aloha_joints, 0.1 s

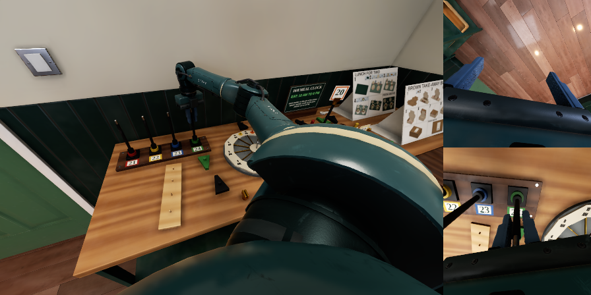R joints 85 49 -73 48 -101 97 14, 564 -481 154, 1 1 -100, -27 -96 -1, 19. L joints -30 79 55 122 94 -115 32, 291 439 221, 0 0 -100, -12 99 0, 110. Torso joints 367. Base. Head -53 40. Camera 80 -68 505, 46 -61 -64, -80 -60 0
[-0.530, 1.377, 0.957, 2.133, 1.646, -2.011, 0.562, 1.00, 1.478, 0.860, -1.276, 0.842, -1.758, 1.692, 0.240, 0.17, 0.367, 0.000, 0.000, 0.000, -0.924, 0.699]

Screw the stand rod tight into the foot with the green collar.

[-0.530, 1.376, 0.957, 2.133, 1.646, -2.011, 0.562, 1.00, 1.485, 0.861, -1.292, 0.842, -1.749, 1.688, -0.273, 0.17, 0.367, 0.000, 0.000, 0.000, -0.924, 0.699]
